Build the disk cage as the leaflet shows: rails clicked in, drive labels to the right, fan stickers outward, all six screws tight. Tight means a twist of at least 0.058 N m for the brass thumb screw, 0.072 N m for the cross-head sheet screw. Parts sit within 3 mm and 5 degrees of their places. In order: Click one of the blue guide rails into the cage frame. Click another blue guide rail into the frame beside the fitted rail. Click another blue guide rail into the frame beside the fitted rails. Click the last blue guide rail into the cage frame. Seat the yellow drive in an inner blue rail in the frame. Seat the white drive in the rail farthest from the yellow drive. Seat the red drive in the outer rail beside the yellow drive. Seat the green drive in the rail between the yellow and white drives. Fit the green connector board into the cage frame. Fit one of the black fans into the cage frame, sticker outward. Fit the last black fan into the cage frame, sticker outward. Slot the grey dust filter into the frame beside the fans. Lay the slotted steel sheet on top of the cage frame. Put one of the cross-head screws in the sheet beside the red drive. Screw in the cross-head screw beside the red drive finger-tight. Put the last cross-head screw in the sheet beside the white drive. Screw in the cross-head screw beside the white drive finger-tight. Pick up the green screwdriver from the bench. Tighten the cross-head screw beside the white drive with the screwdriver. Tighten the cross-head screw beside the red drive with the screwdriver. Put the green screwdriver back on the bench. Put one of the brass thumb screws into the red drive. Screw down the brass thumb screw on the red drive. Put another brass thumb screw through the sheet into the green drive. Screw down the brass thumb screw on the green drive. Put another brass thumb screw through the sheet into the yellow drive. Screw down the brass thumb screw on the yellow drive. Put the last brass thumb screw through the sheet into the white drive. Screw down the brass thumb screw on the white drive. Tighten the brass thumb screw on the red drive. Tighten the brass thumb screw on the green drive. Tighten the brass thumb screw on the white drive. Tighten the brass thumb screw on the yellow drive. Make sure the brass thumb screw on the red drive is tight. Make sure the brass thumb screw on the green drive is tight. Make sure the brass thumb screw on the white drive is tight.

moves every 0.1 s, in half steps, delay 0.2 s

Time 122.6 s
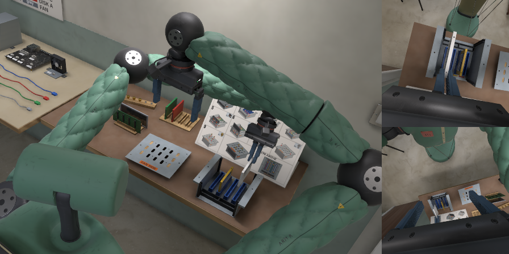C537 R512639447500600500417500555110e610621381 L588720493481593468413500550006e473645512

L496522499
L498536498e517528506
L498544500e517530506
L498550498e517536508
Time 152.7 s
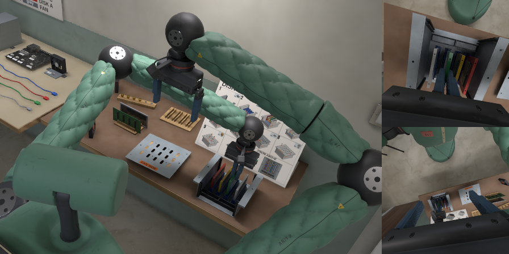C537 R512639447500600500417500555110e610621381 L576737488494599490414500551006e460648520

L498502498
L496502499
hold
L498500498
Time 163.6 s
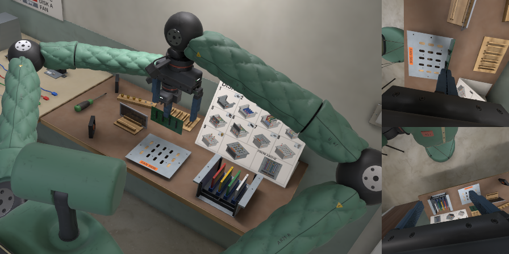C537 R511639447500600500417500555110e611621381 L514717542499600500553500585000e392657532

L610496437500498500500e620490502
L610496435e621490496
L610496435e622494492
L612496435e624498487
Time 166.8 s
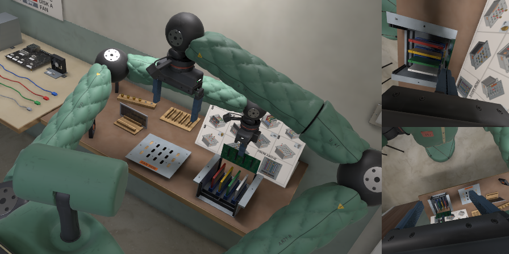C537 R512639447500600500417500555110e610621381 L581723505500600499550500586000e456654524

L500502498500502498500
L500504498
L498504500
hold
L496500499
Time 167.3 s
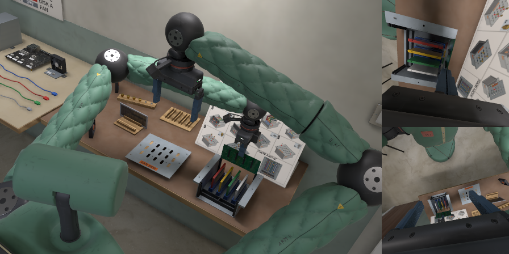C537 R511639447500600500417500555110e610621381 L581724505501600499551500586000e456655524

L498500498
L498500498
L498500498
hold
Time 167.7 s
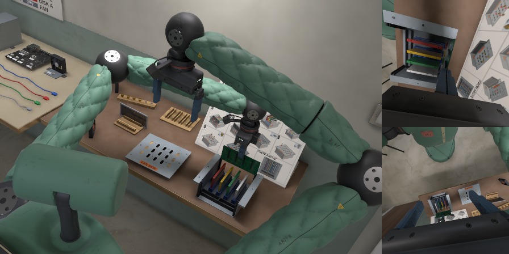C537 R512639447500600500417500555110e610621381 L581725505501600499551500586000e456655525

L498500498
L498500498
hold
hold
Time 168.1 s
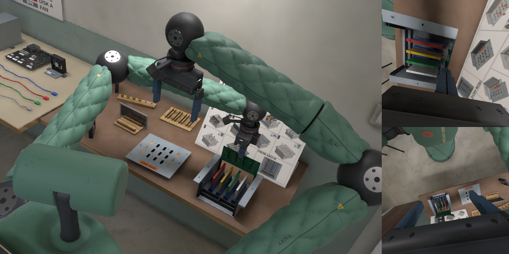C537 R512639447500600500417500555110e610621381 L581726505501600499551500586000e456656525

L496516501e510512502
L496534501
L498540498
L498540498
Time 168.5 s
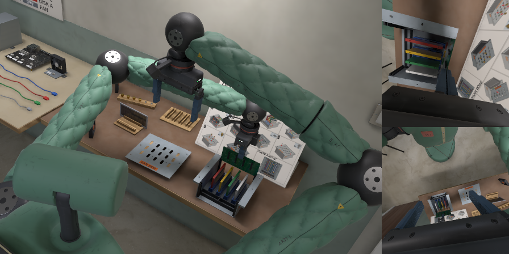C537 R511638447500600500417500555110e610621381 L581728505501600499551500586000e457657525

L498540500
L498538500e513526504
L498528498
L498518498
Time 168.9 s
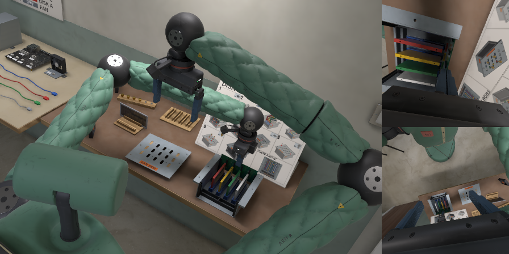C537 R512639447500600500417500555110e610621381 L581738505501600499551500586000e458661526

L498508500
L496502501
hold
hold
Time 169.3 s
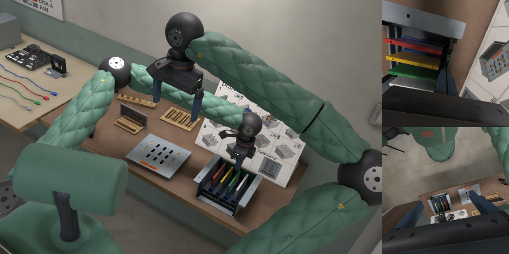C537 R511639447500600500417500555110e610621381 L581742505501600499551500586000e458662527

L498502500500500500512
hold
hold
hold
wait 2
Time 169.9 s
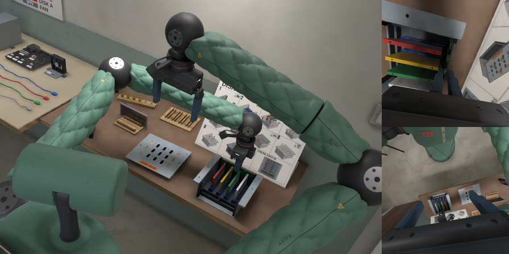C537 R512639447500600500417500555110e610621381 L581743505501600499551500586012e458663527

hold
L496496499
hold
hold
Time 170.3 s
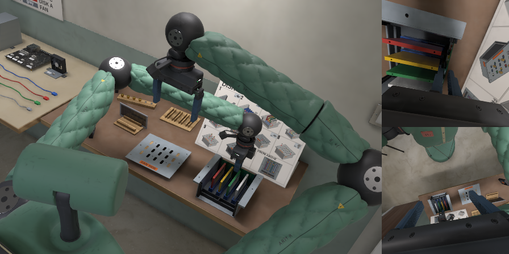C537 R511639447500600500417500555110e610621381 L581742505501600499551500586012e458663527

hold
L498464498500498500500
L492432501500492500500e497476492
L467426509500480500500e471468498
L436442520500468500500e445472508
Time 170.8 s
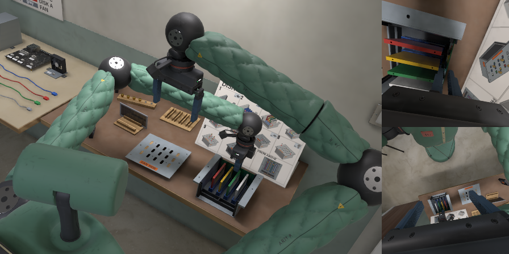C537 R512639447500600500417500555110e610621381 L581737505501600499550500587012e457659526

L409464530500456500500e421478516
L394486536500448500500e408486518
L389500539500450500500e404496519
L385500540500454502500e397496515
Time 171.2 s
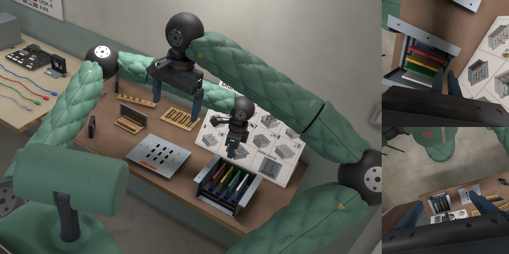C537 R511639447500600500417500555110e610621381 L566727510501600500524500597012e439652528

L384498538500456502500e397498512
L382500538498454500500e392502508
L382500538498454500500e393502502
L384500538500456502500
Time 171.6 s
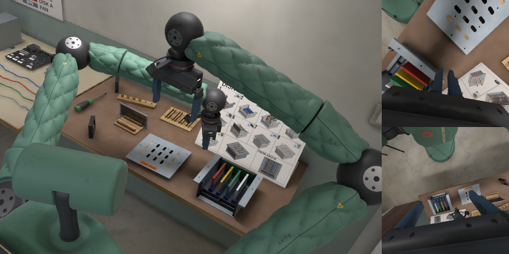C537 R511639447500600500417500555110e610621381 L541728519501600501488500599012e413649530

L382500538500456502500
L386498537500456502500e398516491
L386498537500454502500e399514485
L384498538500454502500e396520483
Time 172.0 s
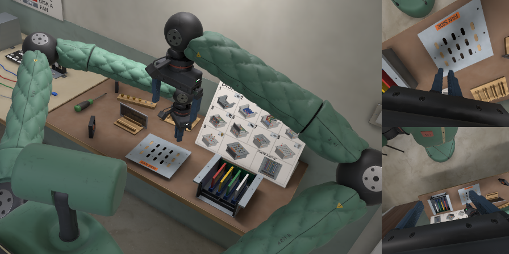C537 R511639447500600500417500555110e610621381 L515729528501600500455500590012e387651529

L386500537500456502500e402526480
L386500537500456502500e401532476
L386498537500456502500e403534472
L386498537498456502500e401554474
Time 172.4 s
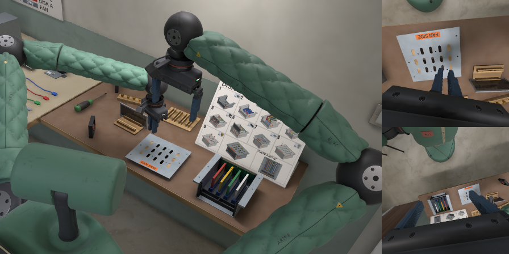C537 R511639447500600500417500555110e611622381 L489729537500600501427500569012e362656523

L386498537498454500500e405576476
L384500538500454502500e408572469
L384500538500454502500e417556462
L388498537500456502500e423552459
